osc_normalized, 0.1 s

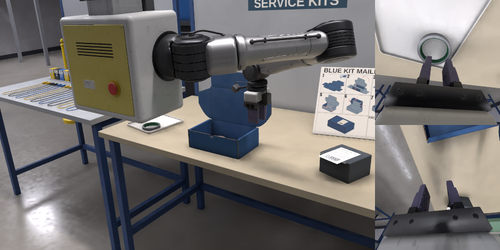R 417 -198 979, 0 0 -100, 100 0 0, 39. L 489 424 877, -1 0 -100, 1 -100 0, 27. Base. Camera -694 -838 1416, 71 62 -33, 64 -77 -7

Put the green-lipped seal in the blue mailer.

[0.000, 0.000, 0.000, 0.000, 0.000, 0.000, 0.16, 0.001, 0.006, -0.010, 0.000, 0.000, 0.000, 0.43, 0.000, 0.000, 0.000]
